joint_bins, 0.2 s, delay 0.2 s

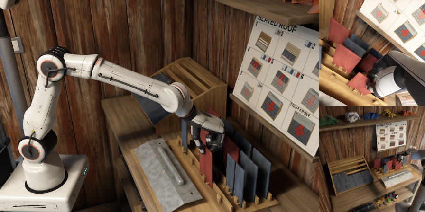R joints 5 16 95 16 45 -56, 708 30 170, 0 0 -100, 92 39 0, 0, tips 21 54 176, 34 75 178, 9 76 177, -14 57 89, -30 56 80. Torso joints 463. Base. Camera 647 -1070 928, -9 88 -46, 100 8 -4

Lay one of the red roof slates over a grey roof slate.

128 111 132 131 126 132 0 128 128 128 128 128 128 128 128 128 128 129 126 127 129 126 128 128 128 128
